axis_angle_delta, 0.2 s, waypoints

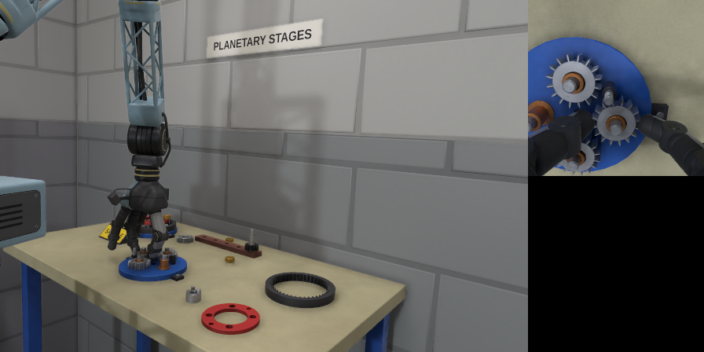R 575 5 41, -1 2 -100, 34 94 2, 42, tips 0 -33 175, 30 95 176, 0 32 177, -30 95 176. Base. Camera -239 -569 348, 94 31 -11, 32 -95 5

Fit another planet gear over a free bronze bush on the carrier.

position: -0.1 0.0 -0.1; rotation: -0.31 -0.75 -0.58 0.4; gripper: 4.6; thumb: 0.0 -0.2 0.0; index: 0.0 0.0 0.0; middle: 0.0 0.2 0.0; ring: 0.0 0.0 0.0
base: 0.0 0.0 0.0
